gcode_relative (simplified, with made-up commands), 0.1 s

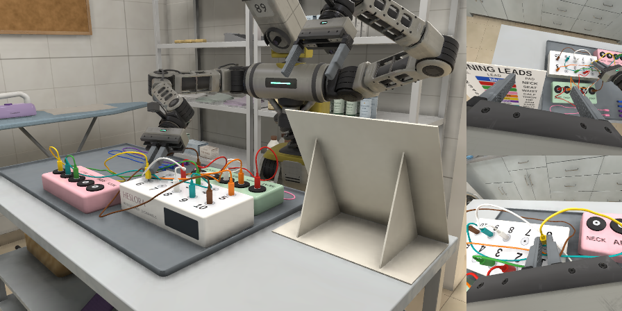R 647 -66 108, 80 22 -55, 26 -97 0, 11. L 502 283 340, 60 -16 -79, -26 -97 0, 110. Base. Camera 1294 659 388, -78 -57 -26, -58 81 -2

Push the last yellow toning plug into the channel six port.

T1 G91 G1 X-0.3 Y-1.3 Z-4.1 A-0.4 B0.8 C0.0 S0.0
